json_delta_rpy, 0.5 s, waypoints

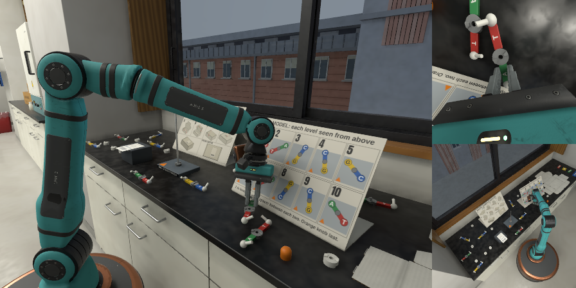R 556 -388 842, -15 -9 -98, -53 85 0, 15. Base. Camera 57 -864 1231, 58 76 -28, 80 -60 -1

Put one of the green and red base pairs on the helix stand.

{"arm": {"position": {"x": 28.2, "y": 166.6, "z": 133.3}, "rotation": {"roll": -0.1, "pitch": -0.1, "yaw": 27.1}, "grip": 0.08}, "base": {"forward": 0.2, "left": 0.0, "turn_left": 0.0}}
